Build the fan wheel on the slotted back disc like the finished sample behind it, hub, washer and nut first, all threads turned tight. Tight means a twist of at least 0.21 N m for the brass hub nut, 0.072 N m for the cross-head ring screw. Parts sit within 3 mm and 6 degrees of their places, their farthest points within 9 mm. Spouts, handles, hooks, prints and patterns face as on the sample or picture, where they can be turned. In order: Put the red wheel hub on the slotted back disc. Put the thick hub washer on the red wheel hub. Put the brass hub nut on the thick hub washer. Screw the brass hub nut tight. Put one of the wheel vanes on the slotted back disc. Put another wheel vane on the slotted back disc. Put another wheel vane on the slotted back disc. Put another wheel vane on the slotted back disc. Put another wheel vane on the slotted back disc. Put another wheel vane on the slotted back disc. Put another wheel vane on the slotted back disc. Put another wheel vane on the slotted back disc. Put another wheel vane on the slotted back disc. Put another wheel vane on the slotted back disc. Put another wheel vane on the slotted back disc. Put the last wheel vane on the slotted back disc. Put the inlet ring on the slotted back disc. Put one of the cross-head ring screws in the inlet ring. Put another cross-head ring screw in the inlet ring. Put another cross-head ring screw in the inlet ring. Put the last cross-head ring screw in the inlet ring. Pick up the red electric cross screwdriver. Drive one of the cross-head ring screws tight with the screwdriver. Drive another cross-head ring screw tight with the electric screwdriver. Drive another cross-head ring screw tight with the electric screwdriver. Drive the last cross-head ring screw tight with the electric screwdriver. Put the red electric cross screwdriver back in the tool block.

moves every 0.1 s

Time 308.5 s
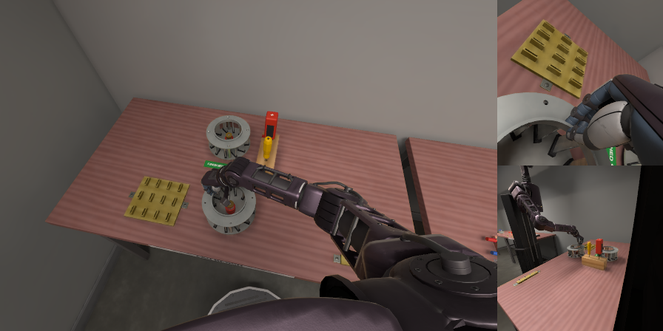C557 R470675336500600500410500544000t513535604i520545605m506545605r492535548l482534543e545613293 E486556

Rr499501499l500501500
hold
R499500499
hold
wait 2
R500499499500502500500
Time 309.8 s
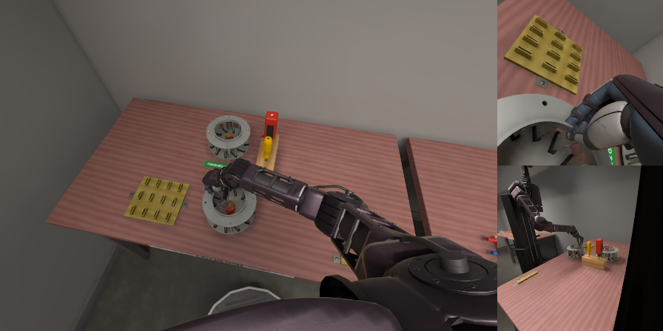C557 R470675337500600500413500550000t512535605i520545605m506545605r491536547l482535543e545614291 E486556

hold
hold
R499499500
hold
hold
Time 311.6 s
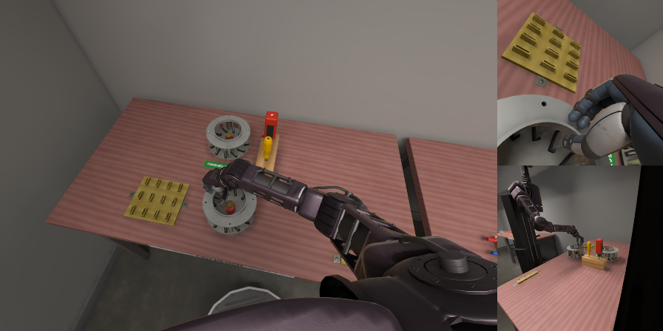C557 R471675337500600500414500551014t512526605i520553605m506553605r491534555l482533549e545615291 E486556

Rr500500501l500500501
hold
R499500498500497500500
R498500498501493500500
R498500498501491500500
R499500498500492500500
R499499498500495500500
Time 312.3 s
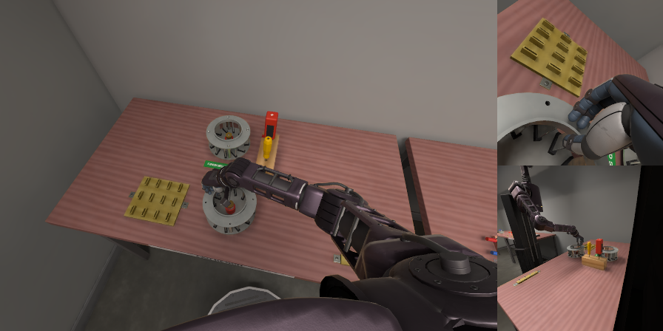C557 R470675336500600500410500543014t512526605i520553605m506553605r492534556l482533550e545613293 E486556

R499499499500497500500
hold
Rt500506500i500495500m499495500
hold
Rt500506500i500495500m500495500
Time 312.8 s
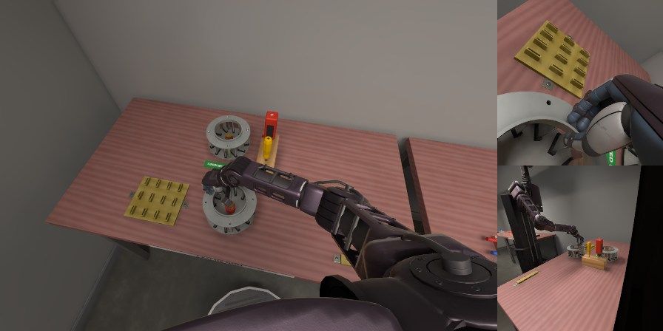C557 R470675336500600500409500540007t512530605i520550605m505550605r492534556l482533550e545613293 E486556

Rt500506500i500494500m500495500
Rt500506500i500495500m500495500
Rt500503500i500494500m500495500
Rt501505498i499498499m500499499r500500499
Rt501510495i498496497m500497497r500500498l500500498
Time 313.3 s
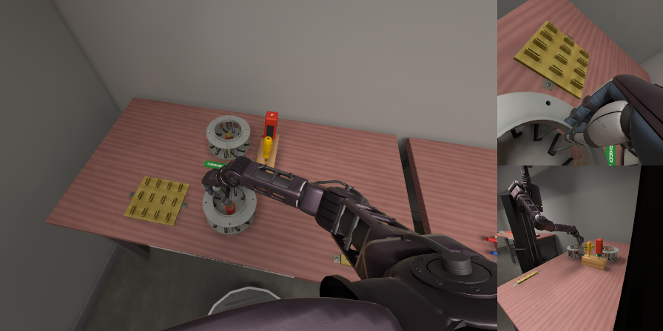C557 R470675336500600500409500541000t512533606i521545606m505545606r492534555l482533550e545613293 E486556

Rt501513495m500497497r500500497l501500498
Ri498494498m500495498
Rr500500498l501501498
Rr500500498
R499499499500501500500m499494497r500500498l500500498
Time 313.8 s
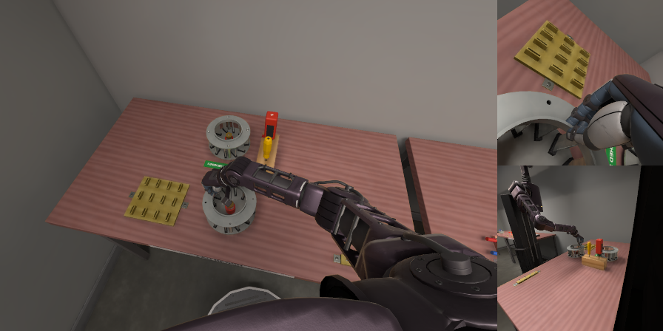C557 R470675336500600500409500541000t512535605i520545606m506545605r492534552l482534547e545613293 E486556

hold
R499500498500501500500r500500498l500500498
hold
hold
Ri499495498r500501498l500501498
hold
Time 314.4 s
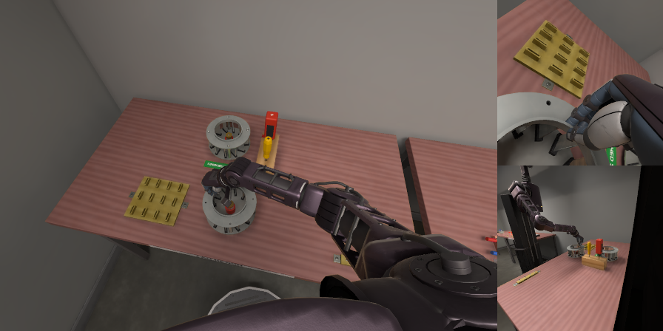C557 R470675336500600500409500542000t512535605i519545606m506545605r492534549l482534544e545613293 E486556

hold
R499499500500501500500
R499499500500502500500
Rr500501499l500501500
hold
hold
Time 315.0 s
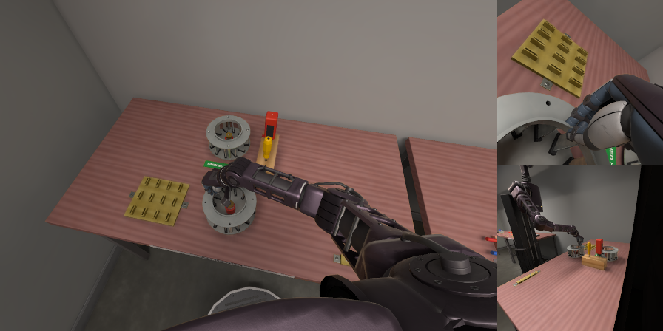C557 R470675336500600500410500543000t512535605i520545606m506545605r492535547l482535543e545613293 E486556

R499500499500501500500
hold
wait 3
Rt501506498i500498499m500497499
Rt500499500i500499500m500499500
Rt500498500i500502500m500502500
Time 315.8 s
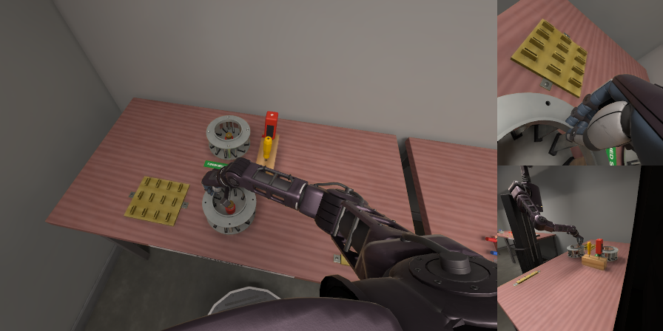C557 R470675336500600500410500544000t512533605i520545606m506545606r492535547l481535543e545613292 E486556

Rt500496500i500504500m500504500
Rt500492500i501509500m500509500r500500501l500500501
Ri500507500m500506500r500498503l501498504
Rt500496500i500504500r500499505l500499503
Rl500498504
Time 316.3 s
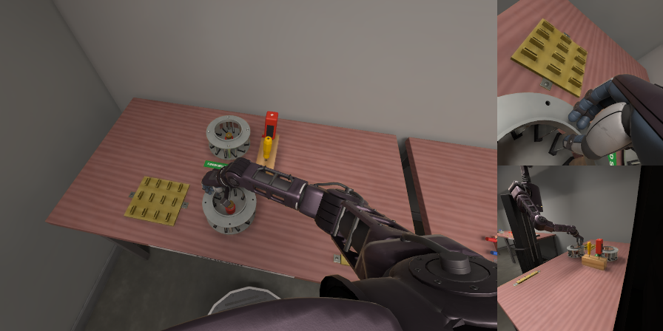C557 R470675336500600500410500544014t512526605i520553606m506553605r492534551l482534546e545613292 E486556

Rr500500502l500500503
Rr500500502l500500501
Rl500500501
Rr500500502l500500501
Rr500500502l501499502
Rr500500502
hold
R498498499
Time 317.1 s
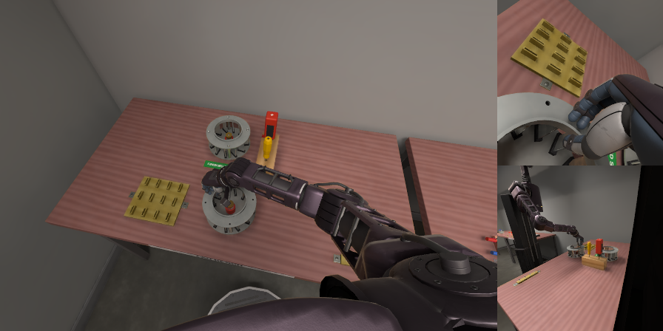C557 R470675336500600500410500544014t512526605i520553606m506553605r492534555l482533550e545613292 E486556

R499492499
R499485499
R500481500
R499481500e506494506
R499488499e505495505
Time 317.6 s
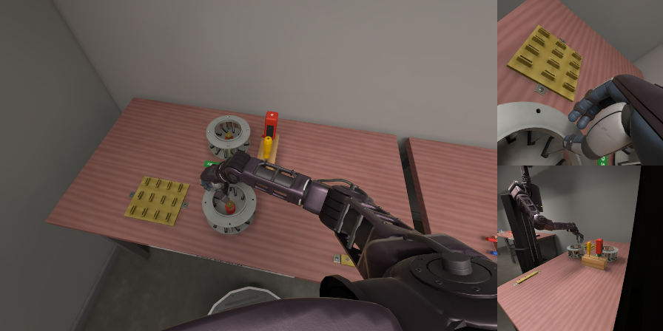C557 R470668336500600500410500544014t512526605i520553606m506553605r492534555l482533550e547612294 E486556

R499495499
hold
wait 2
Rt501499500i500501500
Rt500491501i499510502m499494495
Rt500479502i497523502m499484480
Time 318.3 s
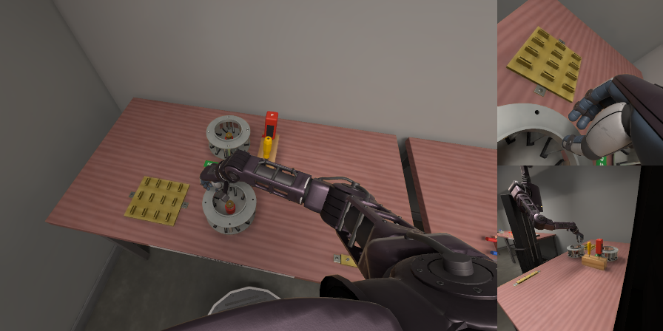C557 R470668336500600500410500544017t512524605i520556606m505551604r492534555l482533550e548611294 E486556

Rt500469499i494530499m499484466
Rt501472497i495525496m501493468
Ri496514496m501499480
Rt500492498m500499492
Rm500500495
